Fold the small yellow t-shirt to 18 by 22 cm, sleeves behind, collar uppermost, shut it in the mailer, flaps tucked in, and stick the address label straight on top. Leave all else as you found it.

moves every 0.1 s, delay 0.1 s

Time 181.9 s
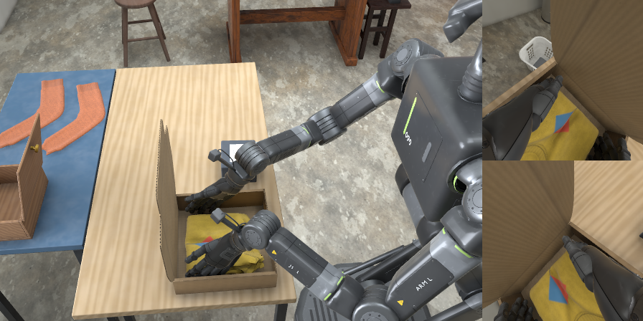C547 R479757431470556423444556562028t555604574i527640601m504653602r482645597l460623585e568732501 L480757416462556574548444567030t555396574i527356597m505346601r482355597l460377584e575732353

R511498501500500498500 L514498500500500494500
R514499501500500498500 L517498501500500492500
R515498501500500497500 L519498501500500492500
R515499501500500497500 L520498502500500492500e500499497
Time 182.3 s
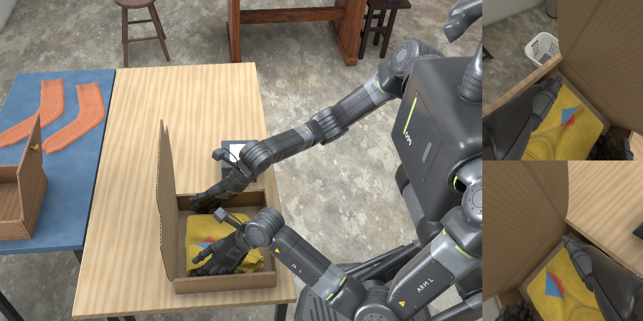C547 R483757432472557423446557562028t555604574i527640601m504653602r482645597l460623585e571734502 L487757416467559573542440568030t555396574i527356597m505346601r482355597l460377585e576733353

R515499501501500497500 L520499501500500491500
R515499501501500497500e503500506 L519499501500500491500
R516499501500500497500 L519498501500500491500
R516499501500500497500 L519499502499500491500
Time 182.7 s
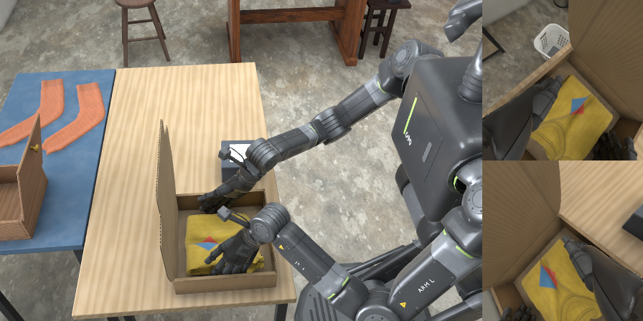C547 R489757432474558423449559562027t555604574i527640601m504653602r482645597l460623585e572734503 L494757416474563573535436568030t555396574i527356597m505346601r482355597l460377585e576732352

R516499501500500497500 L518499502499500491500
R515499500501500497500 L517499502500500491500
R513499500501500497500 L515499501500500492500
R510499500 L512499501500500494500
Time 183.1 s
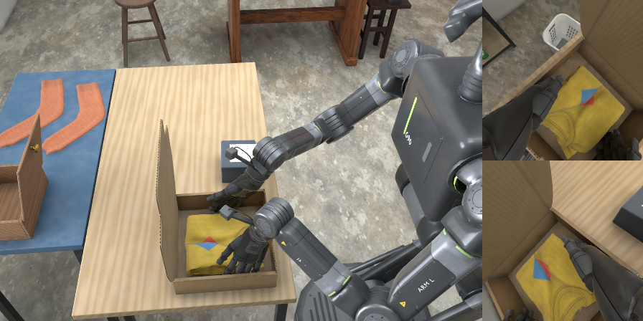C547 R496757433476560424452561563028t555604574i527640601m504653602r482645597l460623585e575735505 L502757417482566573525432568030t555396574i527356597m505346601r482355597l460377585e576733353

R507499500500500499500 L508499501500500496500
R504499500 L505499501
R502499500
L501500499
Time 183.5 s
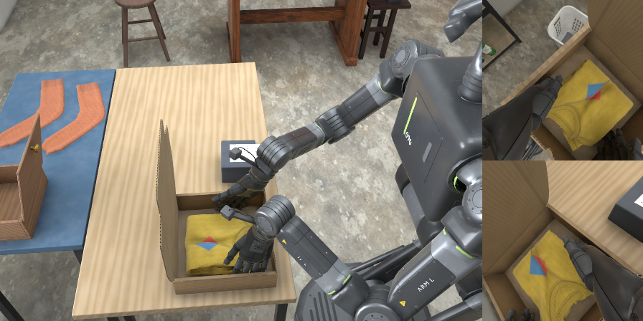C547 R498757433477561424453562563028t555604574i527640601m504653602r482645597l460623585e576736505 L505757417486567573522431569030t555396574i527356597m505346601r482355597l460377585e576733354

hold
hold
hold
L501498501501500500500
R501499498 L501497502502500500500
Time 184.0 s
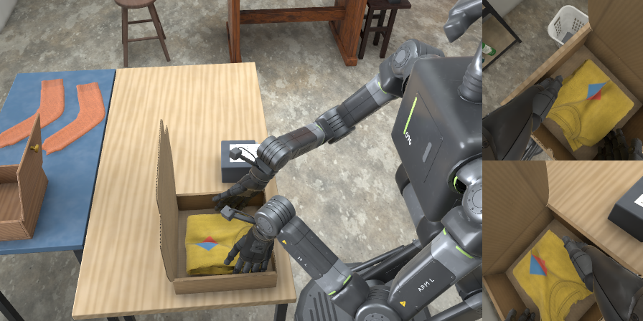C547 R498757433477561424453562563028t555604574i527640601m504653602r482645597l460623585e576736505 L505757417486567573522431568030t555396574i527356597m505346601r482355597l460377585e576733354

R501499497 L500496504504500500500
R501499496500499499500 L500496504505499500500
R501499496 L500496505506499500500
R501499496 L501495506506500500500
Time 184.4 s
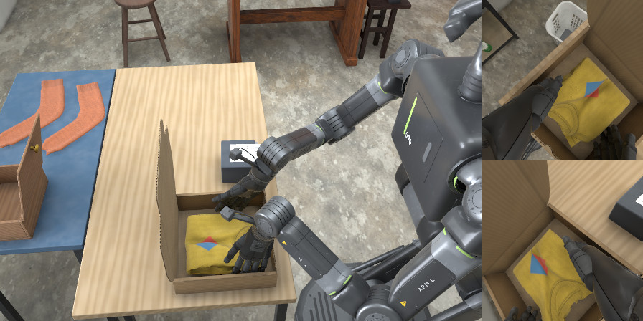C547 R498757431478561424453562563028t555604574i527640601m504653602r482645597l460623585e575736504 L505756419485563576521427565030t555396574i527356597m505346601r482355597l460377585e577734354

R501499496 L501495506506500500500
R501499496 L500495505507500500500
R501499496 L500496505507500500500
R501499497 L500496505506500500500
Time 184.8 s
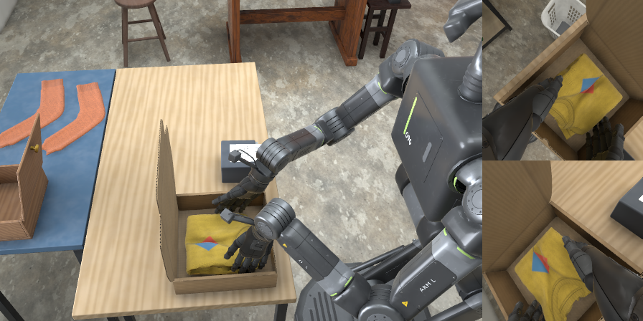C547 R498757430478561424453562563028t555604574i527640601m504653602r482645597l460623585e575736503 L505754421485556582521421557030t555396574i527356597m505346601r482355597l460377585e578735355

R501499497 L500495506506500500500
R501499497 L500496505506500500500
L501497504505500500500
R501499498 L501498503504500500500
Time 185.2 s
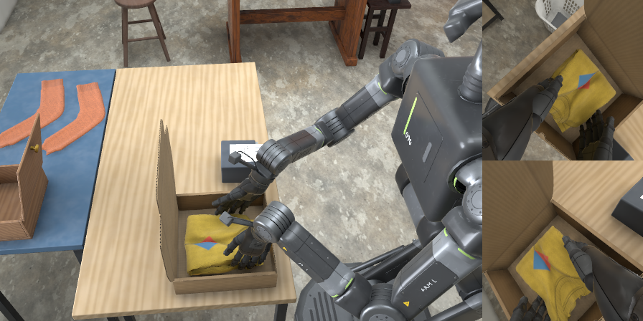C547 R498757429478561424453562563028t555604574i527640601m504653602r482645597l460623585e574736502 L505752423486549586521416551031t555396574i527356597m505346601r482355597l460377585e579736356

hold
hold
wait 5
R501499501 L501500498499500500500
R501499502 L501501497497500500500
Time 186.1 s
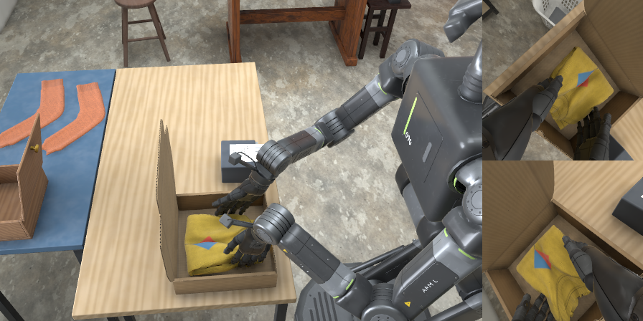C547 R498757428478561424453562563028t555604574i527640601m504653602r482645597l460623585e574736502 L505752424486547587521415549031t555396574i527356597m505346601r482355597l460377585e580736356

R501499503 L501502495496500501500
R501499504 L501503495495500501500
R500499505 L501503493494500500500
R500498505500501501500 L501502493493500500500
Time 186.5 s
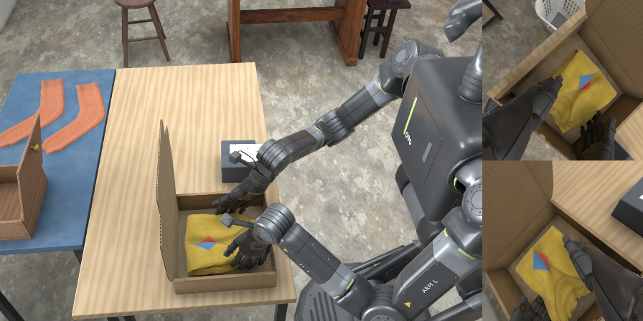C547 R498757430478561424453562563028t555604574i527640601m504653602r482645597l460623585e575736503 L505753422485552584521418554030t555396574i527356597m505347603r482355597l460377585e579735355

R500497505 L501501492492500501500e494495494
R500496505 L501498493492501502500
R499491505 L501493493493500502500
R499486504e494495505 L501489495494500503500
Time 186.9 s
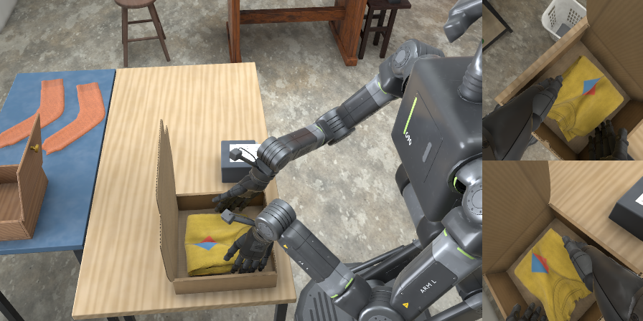C547 R498756432477561424453562563028t555604574i527640601m504653602r482645597l460623585e575736504 L505754418485561578523425562030t555396574i527356597m505346602r482355597l460377585e577733353

R499482503499499501500 L500486497496500505500
R500479503498499502500 L500483498499500507500
R500476503497499503500 L500479498500500508500
R501474502497499504500 L499475497501500508500
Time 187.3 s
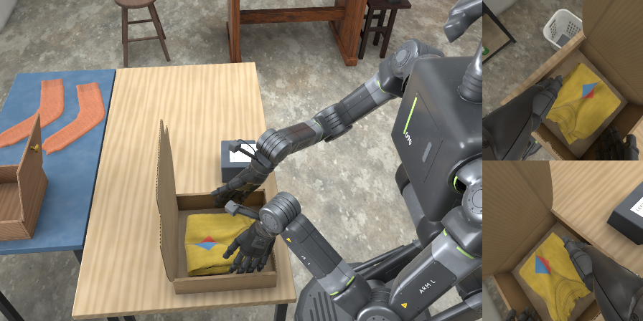C547 R497749433477559422451562561028t555604574i527640601m504653602r482645597l460623585e573734506 L504748417480562575528430566030t555396574i527356597m505346602r482355597l460377585e577733351

R501473502497499504500 L498473497501500508500
R501473503497499504500 L498474497501501509500
R500476504498498505500 L499477497501502510500
R500478506498497507500 L499479495502502511500
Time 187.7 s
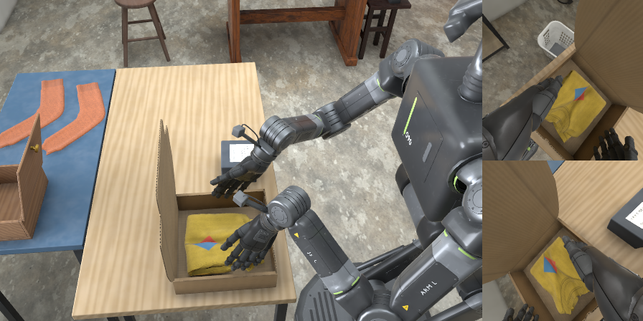C547 R497738434475554420447562558028t555604574i527640601m504653602r482645597l460623585e572733508 L503738416473559576537433565030t555396574i527356597m505346602r482355597l460377585e576732349

R501480508497496508500e503495516 L499480492502503512500
R501481511497496509500 L500481489501504513500
R501482514498495509500 L500482487501504513500e511497479
R501483516498495509500 L500483485502504513500
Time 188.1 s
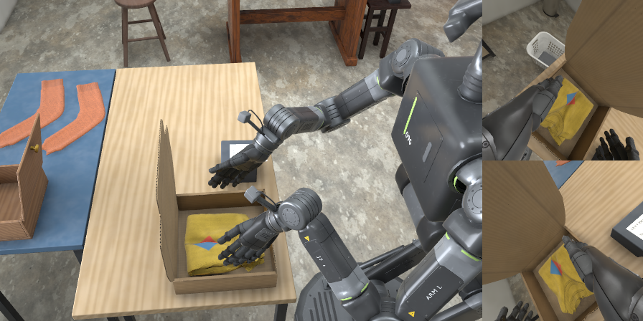C547 R497730438473548417437556553028t555604574i527640601m504653602r482645597l460623585e574731515 L502730413467552579551440561030t555396574i527356597m505346602r482355597l460377585e580731343

R501483518497495509500 L499484482502504512500
R501485518497496509500 L500486481501504512500
R501487518498496508500 L500487482501504511500
R501489517498497507500 L500489483501503510500
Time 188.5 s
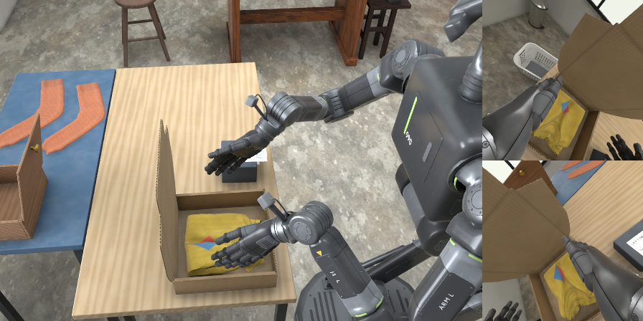C547 R497723445473542413427550547027t555604574i527640601m504653602r482645597l460623585e579729524 L502724406463545582564449557030t555396574i527356597m505346602r482355597l460377585e586730334

R501491515498497506500 L500491484502503508500
R500493513499498505500 L500493486501502507500
R500494510499498504500 L500495490501502505500
R500496508 L500496493501501504500
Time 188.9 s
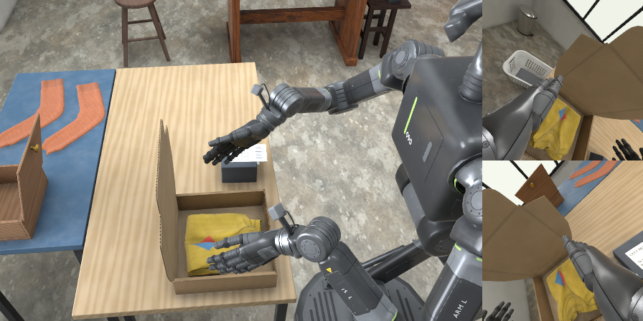C547 R498720451473539412421544543028t555604574i527640601m504653602r482645597l460623585e583727529 L501720400462539584572455553030t555396574i527356597m505346602r482355597l460377585e591729328

R501498504499499501500 L500498496
hold
hold
R500499500
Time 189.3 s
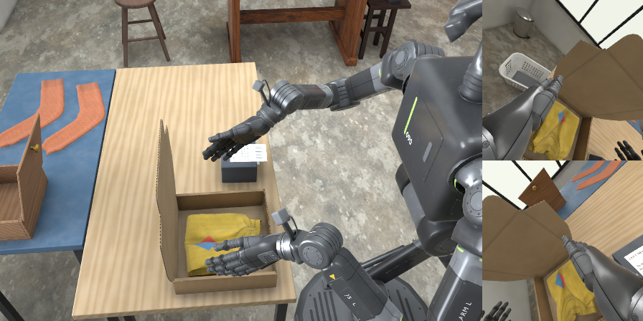C547 R498719452474537411420544542028t555604574i527640601m504653602r482645597l460623585e584727531 L501719398462537584573457553030t555396574i527356597m505346602r482355597l460377585e592729328

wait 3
Lt511507505i499505506m500503503r500501501
Lt523532521i497515516m499513512r501506506l500502502
Lt514562538i496524520m499529519r503515514l503503505
Lt479585545i495530520m499532517r504527519l507510511
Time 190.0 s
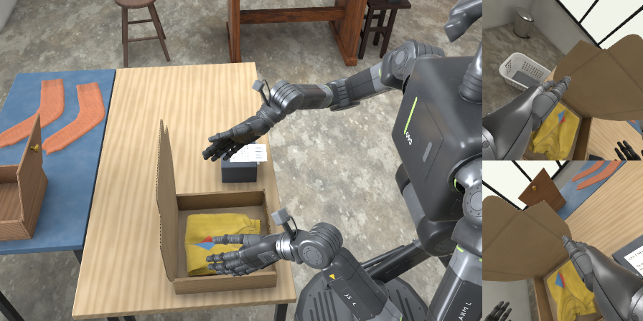C547 R498719452474537411420544542028t555604574i527640601m504653602r482645597l460623585e584727531 L501719398462537584573457553046t576426595i524371611m504361614r483362604l461378587e592729328

Lt442585529m500532511r504531517l510516515
Lt450556511i498514507m500520505l507512510
Lt468528498
Lt488510497l502504503
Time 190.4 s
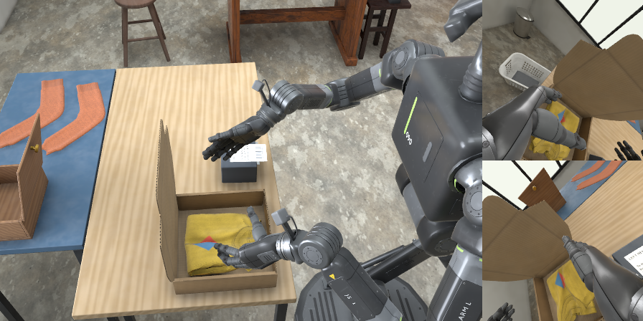C547 R498719452474537411420544542028t555604574i527640601m504653602r482645597l460623585e584727531 L501719398462537584573457552096t521509624i521394624m504393625r487392621l470393600e592729328

Lt494504499
hold
Lt499500500
Ri500504495
Rt511492504i499498501m500498502
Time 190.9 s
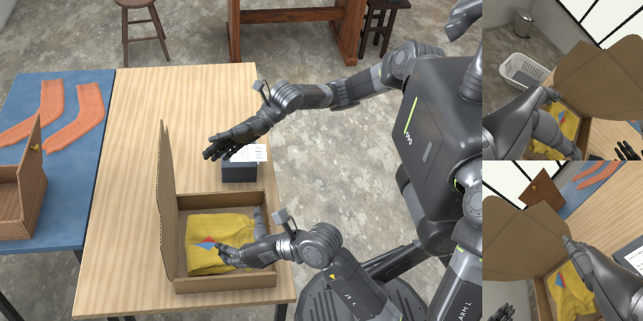C547 R498719452474537411420544542028t555604574i527640601m504653602r482645597l460623585e584727531 L501719398462537584573457552096t515512623i521394624m504394625r487392621l472396602e592729328

Rt523467520i497487512m500487511r501494506l501499502
Rt514437538i496474520m500471519r503482515l504494507
Rt479415545i496473517m500468517r504477518l508488513
Rt441415530i497480511m500470511r504473516l509486513
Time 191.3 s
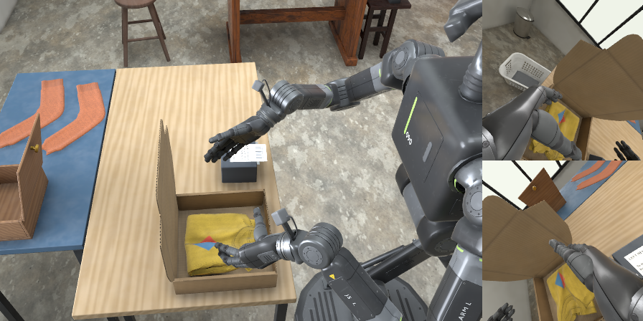C547 R498719452474537411420544542052t576560603i523621617m504632618r484633608l463619590e584727531 L501719398462537584573457553096t515512623i521394624m504394625r487392621l472396602e592729328

Rt450444512i499489505m500480505r502480509l507491508
Rt468471498r501487505l503496503
Rt487490498l502496503
hold
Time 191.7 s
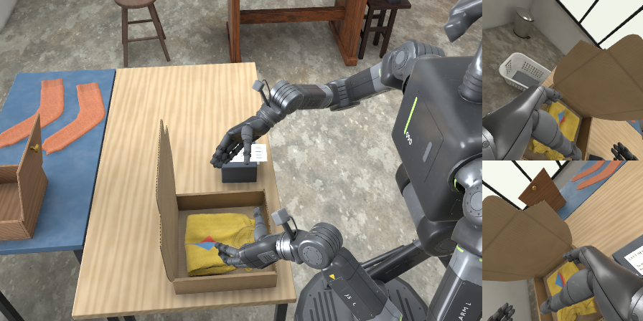C547 R498719452474537411420544542096t520489624i521606624m504607625r487608621l471606601e584727531 L501719398462537584573457553096t515512623i521394624m504394625r487392621l472396602e592729328

Rr500499500
hold
Rt500501500r500499500l500499500 Lt500496501i500502501r500502500
R499499502501500501500t500506501i500494501m500494500r500494500l500496503 L500499497499501501500t500490501i500510501m500506500r500507500l500504502
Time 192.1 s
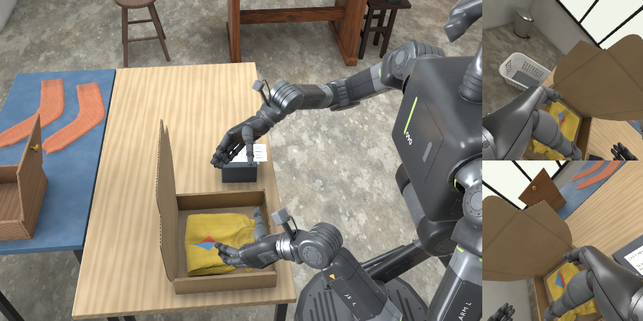C547 R498719452474537411420544542096t515488623i521606624m504606625r487607621l472604602e584727531 L501719398462537584573457553096t515511623i521395624m504394625r487393621l472396602e592729328

R497499506501499503500t500511501i500489501m500488500r500488500l500492504 L498499493499501503500t500485501i500514501m500512500r500512500l500509504
R494499510501497505500t500515501i500488501m500488500r500488500 L496499488498502504500t500487500i500512500m500512500r500513500
R491499514502496506500t500513500i500488500m500488500r500488500 L494498485497504506500t500488500i500510500m500512500r500513500l500504502
R488498517503495508500t500512500i500489500m500488500r500488500l501494503 L491498481496505507500t500487500i500512500m500512500r500513500l500506503
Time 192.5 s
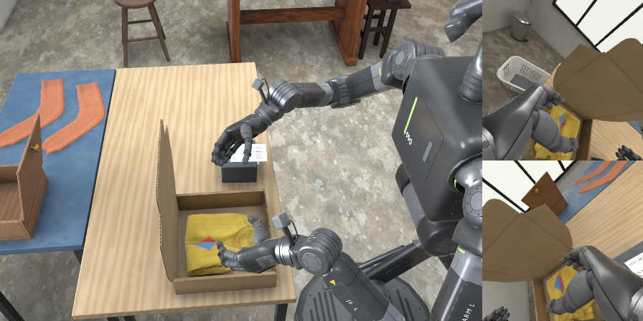C547 R495719456475538411416538540073t515504624i521591626m504592625r487593622l472597606e585725534 L500719394462538585577462551071t515495624i521411625m504408625r487409621l472404606e594727324

R485497520503494510500t500513500i500489500m500488500r500488500l501490503 L489498478495506509500t500486500i500511500m500512500r500513500l500510503e506485479
R482497522504493511500t500513500i500489500m500488500r500488500l500485502 L486498475495507511500t500489500i500511500m500512500r500512500l501515502
R479497523504492513500t500501500i500497500m500496500r500495500l500490501 L484497474494508512500t500497500i500505500m500511500r500505500l501513500
R478497521504492514500t500510499i500495500m500498500r500495500l500492500 L481496475494508512500t500499500i500505500m500505500r500505500l500505500
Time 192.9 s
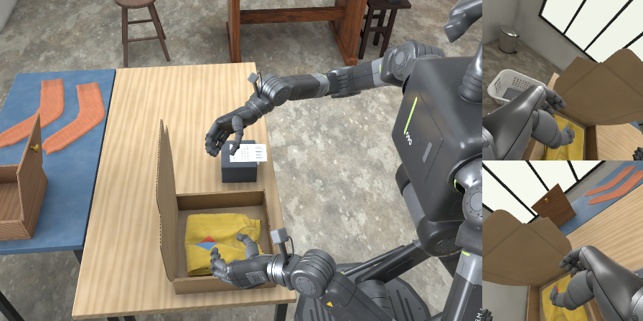C547 R488718465478539410408522532047t515517624i521579626m504579625r487578622l472582609e585719540 L494719385466539585586478545043t515481624i521424626m504423625r487423621l473420609e596720316

R477497519504492514500t499500500m500497500l500498500 L480497477494508513500t500502500i500501500m500500499l500504500
R476496517505492513500t500503500i500495500m500495500r500496500l500495500 L479497480494508512500t500493499i500506499m500501499
R474497515505493511500t500499500i500498500m500498500l500497500 L478496482494508511500t500499500i500501500m500502500l500502500
R473497511503494508500t501515497i500492498m500497499 L476495484496506508500t500496499i500503499m500501500l500501500
